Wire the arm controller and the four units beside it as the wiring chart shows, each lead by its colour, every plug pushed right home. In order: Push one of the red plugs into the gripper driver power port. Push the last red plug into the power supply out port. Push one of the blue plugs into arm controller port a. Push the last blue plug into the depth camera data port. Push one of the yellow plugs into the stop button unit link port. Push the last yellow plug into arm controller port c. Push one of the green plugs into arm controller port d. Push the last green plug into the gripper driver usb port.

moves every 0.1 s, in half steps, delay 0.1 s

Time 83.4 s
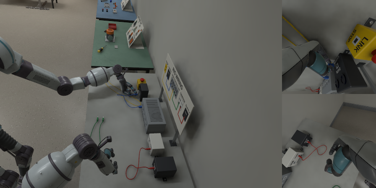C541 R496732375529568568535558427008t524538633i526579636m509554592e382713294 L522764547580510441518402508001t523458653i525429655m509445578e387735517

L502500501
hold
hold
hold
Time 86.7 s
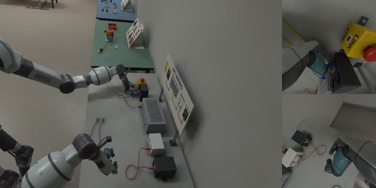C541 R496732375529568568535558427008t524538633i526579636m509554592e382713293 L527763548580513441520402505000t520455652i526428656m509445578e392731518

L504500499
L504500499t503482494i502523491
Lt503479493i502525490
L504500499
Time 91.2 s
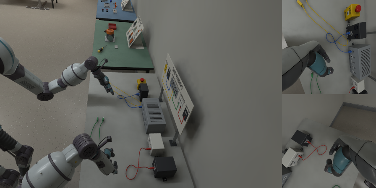C541 R496732376529568568535558427008t524538633i526579636m509554592e382713294 L477732510561537430495414450010t522464653i523420655m509446593e350754517

B500504510
B500509524
B500514539
B500519551
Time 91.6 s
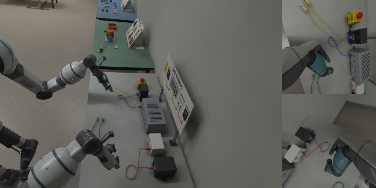C541 R499732391524567570540558430008t524538633i526579636m509554592e390713302 L471732524565538434499414449010t522464653i523420655m509446593e344754524

B500523560
R499500504498500499500 B500526567
B500527572
B500528574
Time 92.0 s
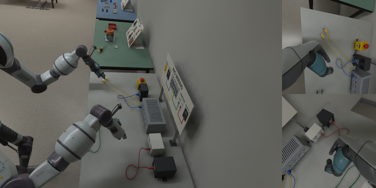C541 R500732449508568573555558440008t524538633i526579636m509554592e412713333 L443732573578537451510414451010t522464653i523420655m509446593e323754541

B499527573
B499526569
R499498498 B500523562
B500520552
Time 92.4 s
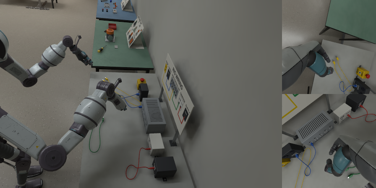C541 R491732495495568573565558451008t524538633i526579636m509554592e428713370 L413732606586537465519413453010t522464653i523420655m509446593e297754554

B500515541
B500510528
B500505513
hold
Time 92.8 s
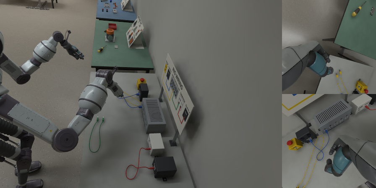C541 R484732517488569572569557457008t524538633i526579636m509554592e432713386 L396732621589537473523413455010t522464653i523420655m509446593e285754558

hold
hold
hold
hold
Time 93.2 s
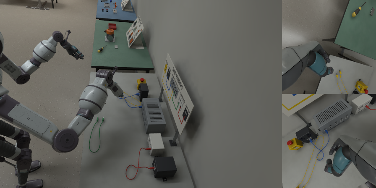C541 R485732515488568572569558457008t524538633i526579636m509554592e432713386 L397732620589537473523414455010t522464653i523420655m509446593e286754558

hold
Rt500495507i498507509
Rt500483517i496524518
Rt500464519i496540516
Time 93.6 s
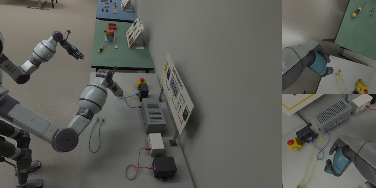C541 R485732516488568572569558457030t524526647i522598652m509554592e432713386 L397732620589537473523414455010t522464653i523420655m509446593e286754558

Rt499458511i499535507
R500500500t499471502i500523498
Rt498486498
Rt498494498
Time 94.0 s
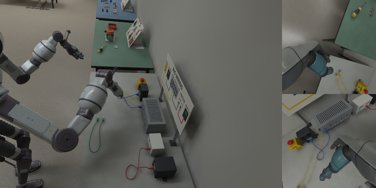C541 R485732516488568572569558457081t523490653i522628653m509554592e432713386 L397732620589537473523414455010t522464653i523420655m509446593e286754558

hold
hold
hold
hold
hold
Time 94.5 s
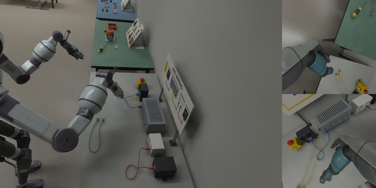C541 R485732516488568572569558457085t521486652i522629652m509554592e432713386 L397732620589537473523414455010t522464653i523420655m509446593e286754558

hold
R499500502t500503501i500498501
R498502516502492494500t500509501i500489502
R493506531505484491500t500512501i500486502
R489510551506476487500t500512501i500486501
R486512565506474485500t500510500i500489500
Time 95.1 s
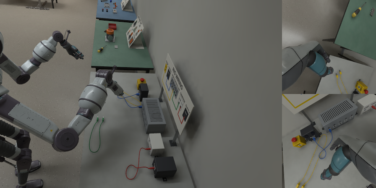C541 R483734524483567572579553469063t521500653i522613655m509554592e432714388 L397732620589537473523414455010t522464653i523420655m509446593e286754558

R483512572507472483500t500510500i500490500e501508532
R485510573509472484500t500511500i500490500e501506532
R485510573509472484500t500511500i500490500e498506535
R483510572509472482500t500511500i500489500e498508537
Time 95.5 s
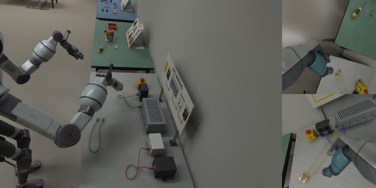C541 R480736538477566571588546487045t521512653i522601655m509554592e432715396 L397732620589537473523414455010t522464653i523420655m509446593e286754558

R483512572509474482500t500510500i500489500e498508537
R483516572509474484500t500509500i501489500
R485514573509472484500t500509500i501490500
R486520571509472484500t500510500
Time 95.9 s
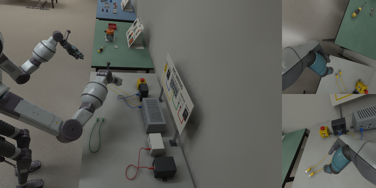C541 R476740555469565569594533511024t521526653i523586655m509554592e432716405 L397732620589537473523414455010t522464653i523420655m509446593e286754558

R486522571509472484500t500510500i500495500
R484524570509474484500t500499500i500498500e498500543
R485526568509474484500t500505498i501491498m500500499
R485532566509472484500t500501500i500499500m499500500
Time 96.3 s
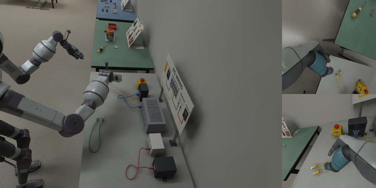C541 R472744568463566566593523530017t521530653i523581654m509554592e432716416 L397732620589537473523414455010t522464653i523420655m509446593e286754558

R488538565509472484500t500504500i500499500
R488540563509474484500t500502501i500502501
R487544559509474482500t501506499i501495499
R489550551509474484500t501514496i502485496m501500497
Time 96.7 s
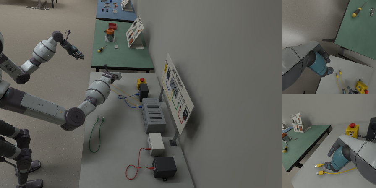C541 R469753582458567561586509550011t522535653i524579654m508554592e430716427 L397732620589537473523414455010t522464653i523420655m509446593e286754558

R492546541508478486500t500502500i500499500m500500501e494496544
R496538530505482489500t499496502i499507502
R498524516504490493500t499493502
R500512508503496497500
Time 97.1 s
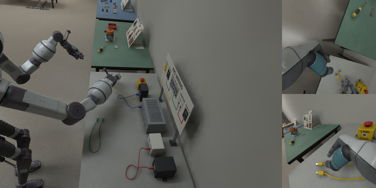C541 R468761588455568557579501562010t521537653i524579655m508554593e428716435 L397732620589537473523414455010t522464653i523420655m509446593e286754558

R499504502
hold
hold
hold
hold
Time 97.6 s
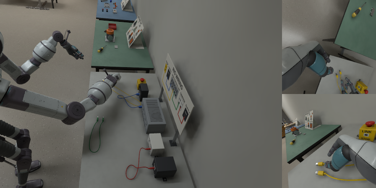C541 R468762589455568558579500562011t521536653i523580655m508554593e428716435 L397732620589537473523414455010t522464653i523420655m509446593e286754558

hold
hold
R501500498
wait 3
R483506510
R466514517
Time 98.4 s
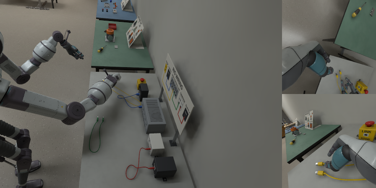C541 R468762589455568558579500562011t521536653i523580655m508554593e428717436 L397732620589537473523414455010t522464653i523420655m509446593e286754558

R462522524
R470524525
R478524519
R489520509
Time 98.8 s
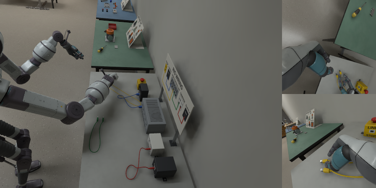C541 R460767594455568558578500562011t521536653i523580655m508554593e424719439 L397732620589537473523414455010t522464653i523420655m509446593e286754558

R497516503
R500512500
hold
R500502500
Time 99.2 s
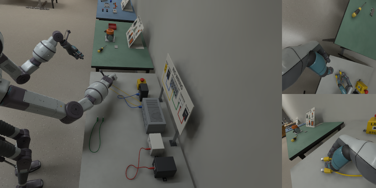C541 R459770594455568558579500562011t521536653i523580655m508554593e423720440 L397732620589537473523414455010t522464653i523420655m509446593e286754558

hold
hold
R500504500
R500508500
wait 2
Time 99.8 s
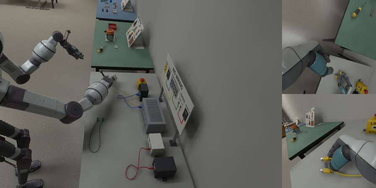C541 R459770594455568558579500562011t523536653i523580655m508554593e423720440 L397732620589537473523414455010t522464653i523420655m509446593e286754558

hold
R499504504t498503500i500496500
R496502507t498505500i500495500
Ri500494500
R499502504t499505500i501494500
Rt499504500i501494500
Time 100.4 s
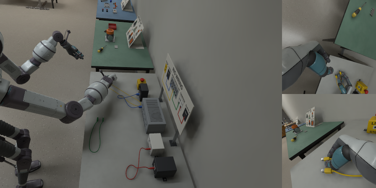C541 R459770595455568558579500562003t523540653i524574655m508554593e423720441 L397732620589537473523414455010t522464653i523420655m509446593e286754558

Rt499505500i501494500
Rt499507498i501492498m500500498
Rt500515495i503485494m501499496
Rt501521492i504479491
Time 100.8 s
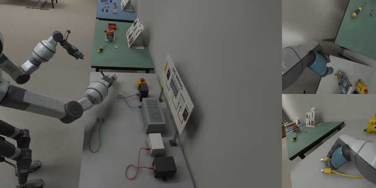C541 R459770595455568558579500562000t523541654i525571655m508554591e423720441 L397732620589537473523414455010t522464653i523420655m509446593e286754558

R502494501i503481492m500500496
R507484498499500502500t501522492i503479492m500500496
R511470497502506509500t500516495i501485495m500500496
R512464493504514516500t500510497i501490497m500500496e509496484
